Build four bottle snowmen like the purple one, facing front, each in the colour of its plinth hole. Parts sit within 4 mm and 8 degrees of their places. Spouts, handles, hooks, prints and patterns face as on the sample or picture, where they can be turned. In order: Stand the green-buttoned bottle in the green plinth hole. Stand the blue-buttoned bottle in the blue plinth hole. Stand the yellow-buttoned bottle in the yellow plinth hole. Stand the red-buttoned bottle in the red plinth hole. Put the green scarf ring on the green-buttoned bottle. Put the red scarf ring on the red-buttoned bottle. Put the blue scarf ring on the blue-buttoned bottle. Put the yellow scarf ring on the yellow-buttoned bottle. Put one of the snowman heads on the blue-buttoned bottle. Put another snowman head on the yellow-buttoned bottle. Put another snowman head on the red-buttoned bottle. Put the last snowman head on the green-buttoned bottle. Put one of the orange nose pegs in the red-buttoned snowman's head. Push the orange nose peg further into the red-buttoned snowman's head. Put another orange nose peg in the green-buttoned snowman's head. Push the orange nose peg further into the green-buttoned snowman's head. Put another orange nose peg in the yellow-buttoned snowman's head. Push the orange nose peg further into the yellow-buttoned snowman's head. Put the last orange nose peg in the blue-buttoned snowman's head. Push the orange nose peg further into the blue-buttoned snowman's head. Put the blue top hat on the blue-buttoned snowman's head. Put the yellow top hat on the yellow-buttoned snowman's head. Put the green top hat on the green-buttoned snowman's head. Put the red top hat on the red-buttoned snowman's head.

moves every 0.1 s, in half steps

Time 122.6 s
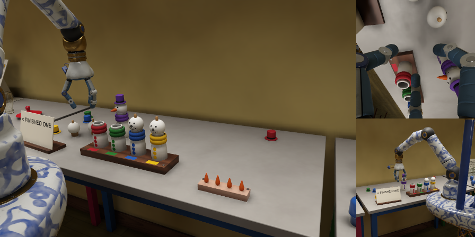C518 R411561490502600499594499533062t500462646i534519647m466520647e404461419

R424532555502558502500
R427538553502548502500
R439542544502536502500
R460542529502522500500
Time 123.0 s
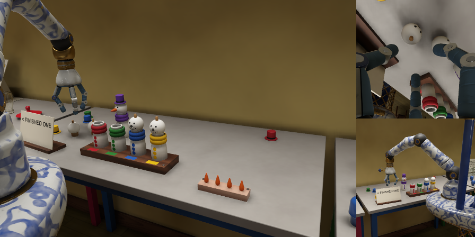C518 R396569502500600499600500496062t500462646i534519647m466520647e395472429

R479536515502510500500
R490520507502504502500
R498506502
R502500500
